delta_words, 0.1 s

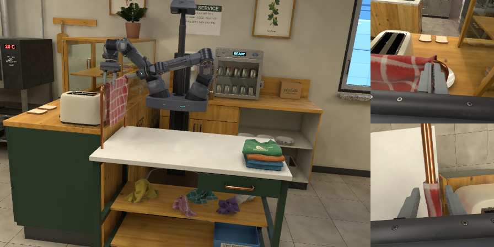R -428 309 1908, -3 97 -26, -99 0 12, 42. L -365 301 2206, -94 31 12, 12 0 99, 3. Base. Camera 1452, 2 27 96, 100 -6 0

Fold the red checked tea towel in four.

R down 5 near 1 tipaway 0 L right 0 open 3 B500500500
